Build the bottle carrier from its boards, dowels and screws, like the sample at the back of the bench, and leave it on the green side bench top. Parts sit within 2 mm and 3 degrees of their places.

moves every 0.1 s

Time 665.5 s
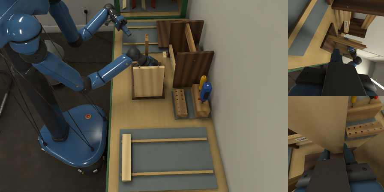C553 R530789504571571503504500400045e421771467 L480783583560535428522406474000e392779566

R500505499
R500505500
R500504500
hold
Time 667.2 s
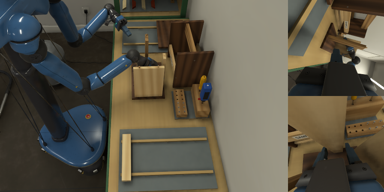C553 R529791503571571504505500400060e419772466 L480783583560535428522406474000e392779566

R483496500
R480492501499499499500
R479485502498497497503
R482475504495494494500
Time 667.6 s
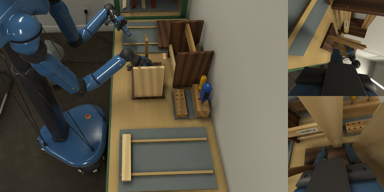C553 R522788504571570504507499400060e413774464 L480783583560535428522406474000e392779566

R487464506491491491500
R491452506488488487500
R493443504485487485500
R493440497481488484500
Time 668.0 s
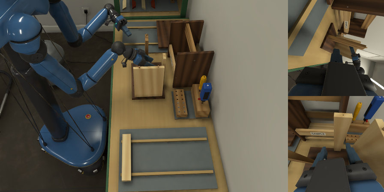C553 R516767506582556506522479405063e410775465 L480783583560535428522406474000e392779566

R493441488479490484500
R494446477477493485500
R496451467475496486500
R497459457473499489500
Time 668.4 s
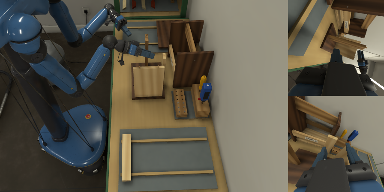C553 R513743497593538500523442422063e409775465 L480783583560534428522406474000e392779566

R499467450472502493500
R501478444472504497500
R502487440472506500500
R502496438473508504500
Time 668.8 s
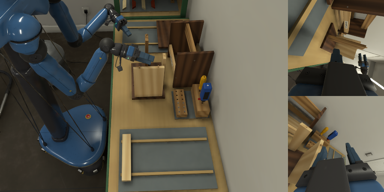C553 R513733473594529482517414452063e410776461 L480783583560535428522406474000e392779566

R501503437474509507500
R501511438476509511500
R500517439477509514500
R498522441479509516500
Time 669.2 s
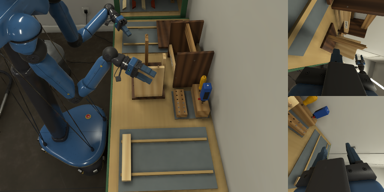C553 R513737446586532459527405483063e410776456 L480783583560535428522406474000e392779566

R496525443482509517500
R494529444484508519500
R492532446486507520500
R489534448488506521500
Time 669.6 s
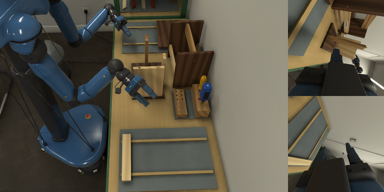C553 R511749421570541441552415502063e409777451 L480783583560535428522406474000e392779566

R486535451489506522500
R483538453491505523500
R480539455493505524500
R478540458495504524500
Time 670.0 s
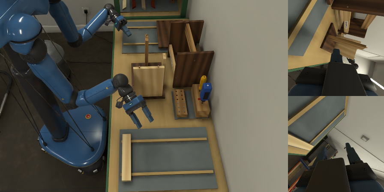C553 R505763402551551431575435508063e408777447 L480783583560535428522406474000e392779566

R476541461497503524500
R472542463498503525500
R470542466500503525500
R470541471502502523500
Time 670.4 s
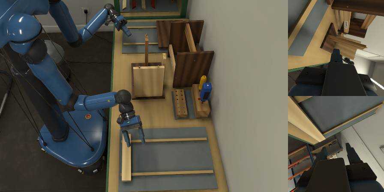C553 R492784383523564427596472505063e407777444 L480783583560535428522406474000e392779566

R470540476502501521500
R475534482502501517500
R482527488502501512500
R490518494501500507500
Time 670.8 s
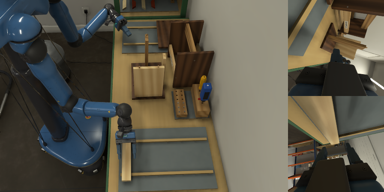C553 R481799375504570429600497503063e405777442 L480783583560535428522406474000e392779566

R496510499501500503500
R499504500
hold
hold
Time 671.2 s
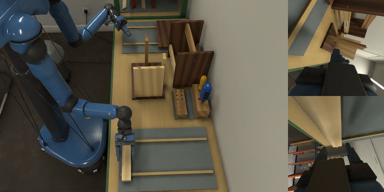C553 R480802375502571430600500503063e405777442 L480783583560535428522406474000e392779566

hold
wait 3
R500502500
R501505500
R501510500
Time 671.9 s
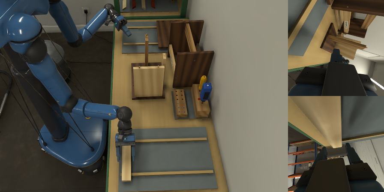C553 R480803375502571430600500503063e405777442 L480783583560535428522406474000e392779566

R501513501
R500514501499501500500
R500512500
R500509500500500500500
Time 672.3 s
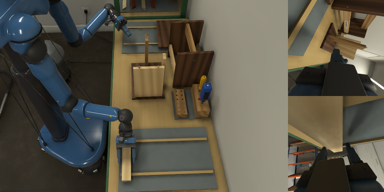C553 R480810375502570429600500502063e405777443 L480783583560535428522406474000e392779566

R500505500
R500502500
hold
R500500500500500500460
R500500500500500500460
R500499500500500500460
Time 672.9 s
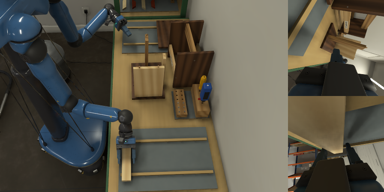C553 R480811375502570429600500503063e404778443 L480783583560535428522406474000e392779566

hold
R500500500500500500460
R500500500500500500460
R500500500500500500490
R499500500500500500490
R499500500500500500490
hold
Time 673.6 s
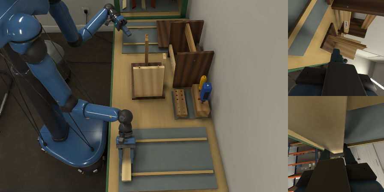C553 R480811375502570429600500503045e404778443 L480783583560535428522406474000e392779566

R500500500
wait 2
R500496500
R500491500
R503482502500500499500
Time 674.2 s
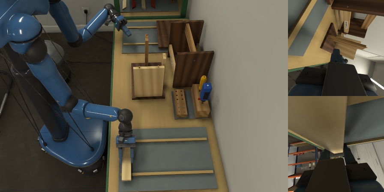C553 R480808375502571429600500503045e404778443 L480783583560535428522406474000e392779566

R506474505501500497500
R512468513502501493500
R519464520504502490500
R526462527505502486500
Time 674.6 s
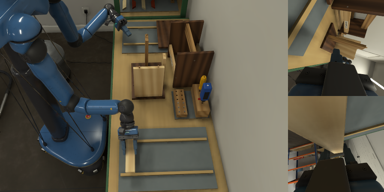C553 R487794381510573432599487501045e408777443 L480783583560535428522406474000e392779566

R531461534506501483500
R531462538506500482500
R530462540507500482500
R528461542507499483500
